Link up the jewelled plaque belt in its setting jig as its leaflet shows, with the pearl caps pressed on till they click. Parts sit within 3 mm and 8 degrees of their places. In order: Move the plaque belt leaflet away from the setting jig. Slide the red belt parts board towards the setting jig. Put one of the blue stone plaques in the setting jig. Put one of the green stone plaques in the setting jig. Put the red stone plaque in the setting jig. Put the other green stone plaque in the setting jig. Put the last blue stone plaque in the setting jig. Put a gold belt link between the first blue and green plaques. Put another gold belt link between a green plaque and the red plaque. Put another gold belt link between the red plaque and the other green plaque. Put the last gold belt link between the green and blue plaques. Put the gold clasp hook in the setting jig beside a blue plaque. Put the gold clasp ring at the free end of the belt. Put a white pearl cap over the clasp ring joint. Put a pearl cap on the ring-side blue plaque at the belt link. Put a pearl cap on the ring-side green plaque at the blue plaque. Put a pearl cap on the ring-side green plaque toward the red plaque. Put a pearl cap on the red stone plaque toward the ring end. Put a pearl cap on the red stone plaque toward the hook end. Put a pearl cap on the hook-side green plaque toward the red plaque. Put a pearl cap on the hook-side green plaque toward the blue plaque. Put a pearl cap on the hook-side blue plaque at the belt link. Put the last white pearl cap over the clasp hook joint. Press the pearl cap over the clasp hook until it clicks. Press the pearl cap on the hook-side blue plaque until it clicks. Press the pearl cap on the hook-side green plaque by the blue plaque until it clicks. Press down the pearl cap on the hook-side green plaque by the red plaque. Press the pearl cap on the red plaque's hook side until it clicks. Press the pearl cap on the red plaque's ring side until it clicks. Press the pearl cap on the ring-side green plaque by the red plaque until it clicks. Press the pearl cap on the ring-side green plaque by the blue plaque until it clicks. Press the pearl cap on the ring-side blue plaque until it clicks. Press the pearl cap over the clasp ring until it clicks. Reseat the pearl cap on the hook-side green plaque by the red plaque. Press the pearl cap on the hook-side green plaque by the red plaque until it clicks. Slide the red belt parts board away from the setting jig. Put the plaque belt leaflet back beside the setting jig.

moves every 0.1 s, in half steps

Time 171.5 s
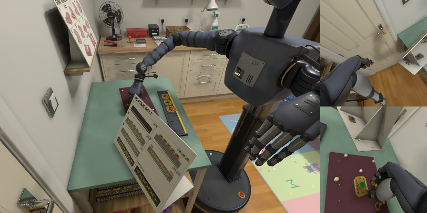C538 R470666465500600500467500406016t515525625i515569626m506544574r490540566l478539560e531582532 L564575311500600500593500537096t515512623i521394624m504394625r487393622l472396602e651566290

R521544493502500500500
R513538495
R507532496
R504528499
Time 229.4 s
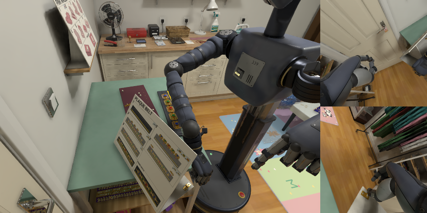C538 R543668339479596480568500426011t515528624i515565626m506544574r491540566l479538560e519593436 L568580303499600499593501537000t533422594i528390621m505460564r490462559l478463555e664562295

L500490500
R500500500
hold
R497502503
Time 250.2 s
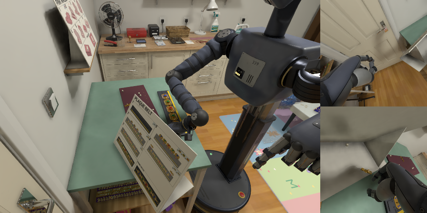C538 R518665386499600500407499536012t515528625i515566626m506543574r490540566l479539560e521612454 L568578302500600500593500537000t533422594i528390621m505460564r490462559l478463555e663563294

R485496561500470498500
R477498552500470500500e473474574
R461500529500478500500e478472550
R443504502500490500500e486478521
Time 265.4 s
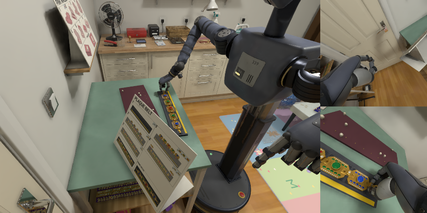C538 R512674513500600500401500483003t515534624i516558625m507545563r490542556l478542551e571563555 L568578303500600500593500537000t533422594i528390621m505460564r490462559l478463555e663563294

hold
hold
hold
Rt501506498i501494498
Rt500499500i500499500
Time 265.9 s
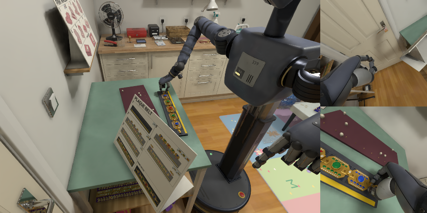C538 R512674513500600500401500483003t515534624i516558625m507545563r490542556l478542551e570564555 L568578303500600500593500537000t533422594i528390621m505460564r490462559l478463555e663563294

Rt500498500i500502500
Rt500498500i500503500
Rt500497500i499504500
Rt500496500i499506500m500500502r500499502l500499501
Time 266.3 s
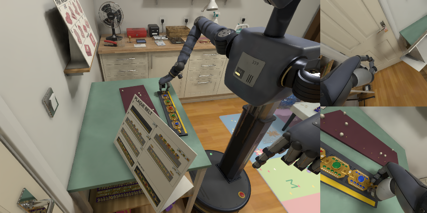C538 R512674513500600500401500483007t515531624i516560625m507545563r490542556l478542551e570564555 L568578303500600500593500537000t533422594i528390622m505460564r490462559l478463555e663563294

Rt500497500m500498506r500497503l501498505
Rm500499504r500499506l500499504
Rm500499507r500499504l501498504
Rr500500503l500499504
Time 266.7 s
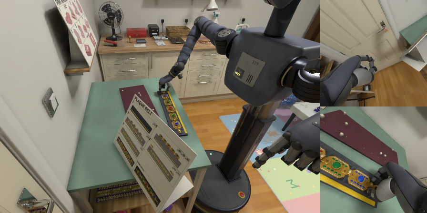C538 R512674513500600500401500483012t515528624i515566626m507544568r490540561l478540555e570564555 L568578303500600500593500537000t533422594i528390621m505460564r490462559l478463555e663563294

R498488502m499500505r500500502l501499504
R498464509r500500502
R498452517m500500502r500500502
R497454525m500500502r500500502l500500501
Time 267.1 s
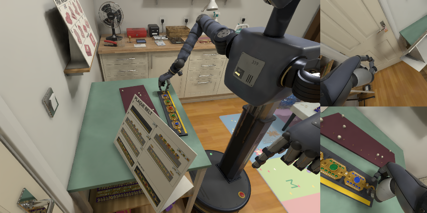C538 R511669514500600500401500483012t515528624i515566626m506544573r490540563l479539559e574559555 L568578303500600500593500537000t533422594i528390621m505460564r490462559l478463555e663563294

R497470523r500500502
R497486513
hold
hold
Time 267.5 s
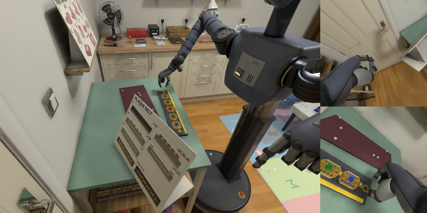C538 R511664518500600500401500483012t515528624i515566626m506543574r490540566l479539559e577556555 L568578303500600500593500537000t533422594i528390622m505460564r490462559l478463555e663563294

hold
hold
R476500501
R446500504
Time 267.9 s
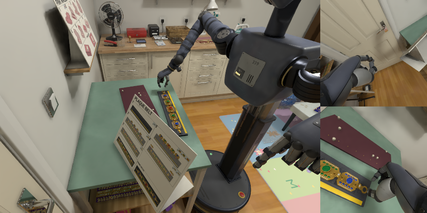C538 R508664518500600500401499483012t515528624i515566626m506543574r490540566l479539559e576556555 L569578303500600500593500537000t533422594i528390622m505460564r490462559l478463555e663563294

R417500506
R401500506
R395500505500498500500
R395500505
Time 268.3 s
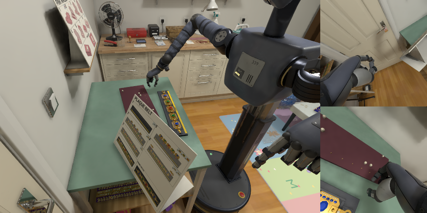C538 R487664520500600500402500482012t515528624i515566626m506543574r490540566l479539559e563560553 L568578303500600500593500537000t533422594i528390622m505460564r490462559l478463555e663563294

R395500507
R393498507
R391498508502498502500
R393498505
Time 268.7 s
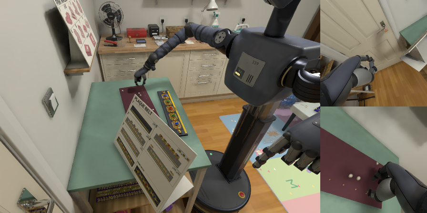C538 R467664521500600500402500482012t515528624i515566626m506543574r490540566l479539559e553572549 L568578303500600500593500537000t533422594i528390622m505460564r490462559l478463555e663563294

R393498505
R393498507500498500500
R395500507e432562441
R399500506
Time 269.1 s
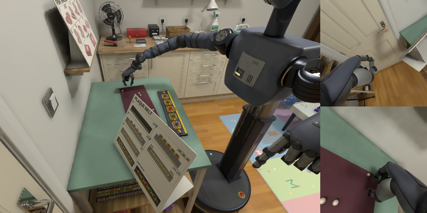C538 R442664522501600499402501480012t515528624i515566626m506543574r490540566l479539559e541587539 L568578303500600500593500537000t533422594i528390622m505460564r490462559l478463555e663563294

R417498504
R441500503
R470498503
R490498502
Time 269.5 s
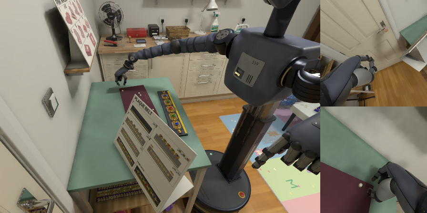C538 R431664523501600500402501480012t515528624i515566626m506543574r490540566l479539559e531594528 L568578302500600500593500537000t533422594i528390621m505460564r490462559l478463555e663563294

hold
hold
R502516489500498502500
R505534478
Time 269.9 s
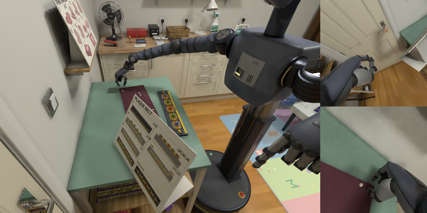C538 R432667521500600500402500480012t515528624i515566626m506543574r490540566l479539559e531594528 L568578303500600500593500537000t533422594i528390621m505460564r490462559l478463555e663563294

R505542476
R505538485
R502532491
R502526498
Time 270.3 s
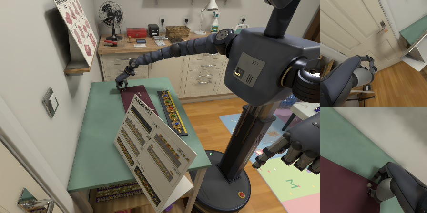C538 R432674518500600500402500480012t515528624i515566626m506543574r490540566l479539559e530598525 L568578303500600500593500537000t533422594i528390621m505460564r490462559l478463555e663563294

hold
R500504500
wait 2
Rt500504500i501495500
Rt500505500
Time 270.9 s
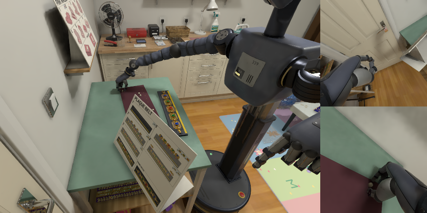C538 R432675518500600500402500480011t515528624i515565626m506543574r490540566l479539559e530599524 L568578303500600500593500537000t533422594i528390621m505460564r490462559l478463555e663563294

Rt500505500i501494500
Rt500504500i500499499
Rt500504500
Rt499504500
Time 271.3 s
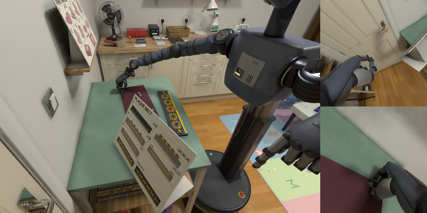C538 R432675518500600500402500480004t515534624i516562625m506544574r490540566l479539559e530599524 L568578303500600500593500537000t533422594i528390622m505460564r490462559l478463555e663563294

Rt499504500
Rt500505500i499502501
Rt500505500
Rt501502499i500499500
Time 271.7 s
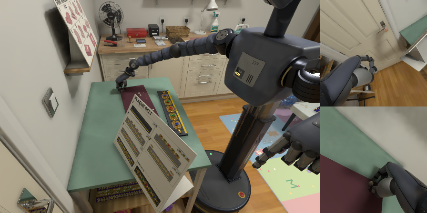C538 R432675518500600500402500480001t515538625i515564626m506544574r490540566l479539559e530599524 L568578303500600500593500537000t533422594i528390622m505460564r490462559l478463555e663563294

Rt501505498i501494498m500500499r500500499l500500499
Rt501506497i501492497m500500497r500500497l501500497
R500496500t500505498i500495498
R502472500t500506498i500495499m500500497r500500497
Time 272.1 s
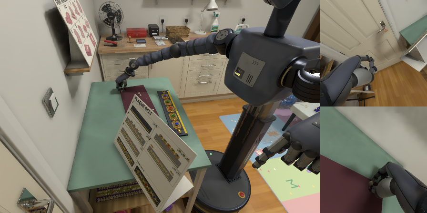C538 R432675518500600500402500480000t515539624i516562625m506544573r490540564l479539558e530599524 L568578303500600500593500537000t533422594i528390621m505460564r490462559l478463555e663563294

R506448501m500500497r500500497l500500497
R534446498i501495499m500500497
R568460493t501506498i501494498m500500497r500500497
R594480491t501507498m500500497r500501498l500501498
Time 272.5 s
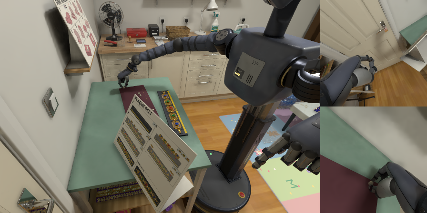C538 R439665518499600501402499480000t515539624i516562625m506544569r490540560l479539554e537591535 L568578303500600500593500537000t533422594i528390622m505460564r490462559l478463555e663563294

R608494490t501508498i501493498m500500497r500501498
R612500487500500498500t501509497i501492498m500500497r500501498
R611502485t501510496i501490497m500500497l500501499
R611502485m500500497r499501498l500501499
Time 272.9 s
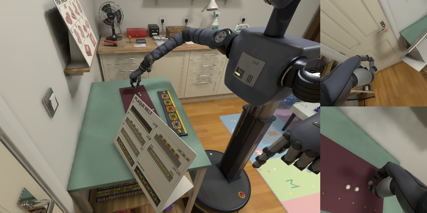C538 R462664516499600501402499480000t515540624i515562625m506544565r491541558l479540553e550577547 L568578303500600500593500537000t533422594i528390622m505460564r490462559l478463555e663563294

R612502487m500501498l500501499
R612500487t501509497r499501499l500501499
R612502487
R612502487r500502499e542452513
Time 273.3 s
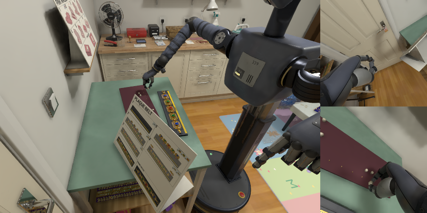C538 R486665513499600501402500480000t515540623i515562625m506545563r490542556l478541551e559563551 L568578303500600500593500537000t533422594i528390622m505460564r490462559l478463555e663563294

R610502488e546464512
R606504489e545474510
R599512492
R566524493
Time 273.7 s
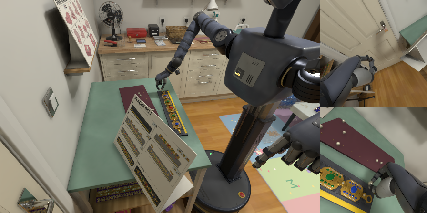C538 R508665511499600501402500480000t515540624i515562625m506545563r490543556l478542551e568557554 L569578303500600500593500537000t533422594i528390621m505460564r490462559l478463555e663563294

R534534497
R512528499
hold
hold
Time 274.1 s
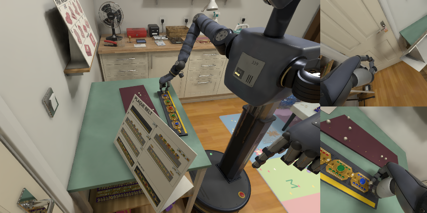C538 R513671510500600500402500480000t515540624i515562625m506545563r490543556l478542551e568559554 L568578303500600500593500537000t533422594i528390622m505460564r490462559l478463555e663563294

hold
R504498501
R507500503
R505502503
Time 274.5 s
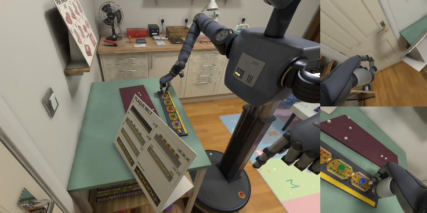C538 R513670510500600501402500480000t515540624i515562625m506545563r490543556l478542551e568559554 L568578303500600500593500537000t533422594i528390621m505460564r490462559l478463555e663563294

R500504502
R500506500
R500506498
R500508500
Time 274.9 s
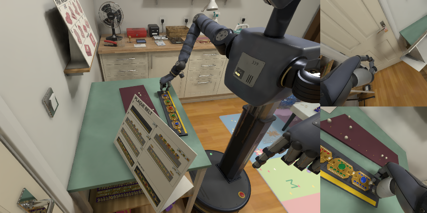C538 R514671511500600500402500480000t515540624i515562625m506545563r490543556l478542551e568560554 L568578303500600500593500537000t533422594i528390621m505460564r490462559l478463555e663563294

R500508500
R500506500
hold
hold
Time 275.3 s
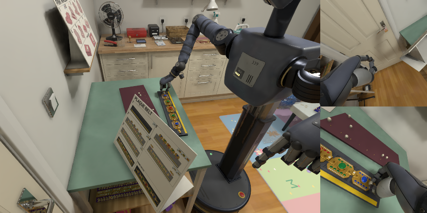C538 R514673511500600500402500480000t515540624i515562625m506545563r490543556l478542551e567560554 L568578303500600500593500537000t533422594i528390621m505460564r490462559l478463555e663563294

hold
Rt501505499i501495499
Rt501500500i500499500
Rt500499500i500502500
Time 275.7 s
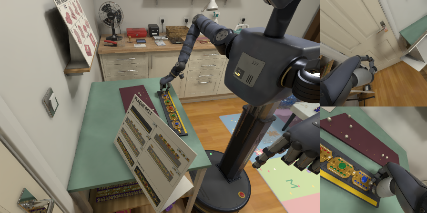C538 R514673511500600500402500480000t515539624i515562625m506545563r490543556l478542551e567560554 L568578303500600500593500537000t533422594i528390621m505460564r490462559l478463555e663563294

Rt500497500i500503500
Rt500497500i500504500
Rt500497500
Rt500493500i500501500m500498503r500498504l500499501
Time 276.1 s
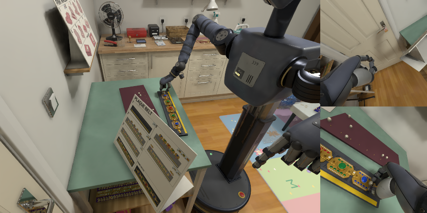C538 R514673511500600500402500480005t515536624i515566625m506545563r490543556l478542551e567560554 L568578303500600500593500537000t533422594i528390622m505460564r490462559l478463555e663563294

Ri500498500m500500506r500499503l501498505
Rt500495500i500498500m500500506r500498507l500499504
Rt500497500m500500504r500500504l500499503
R498486500m500500502r500500504l500500502
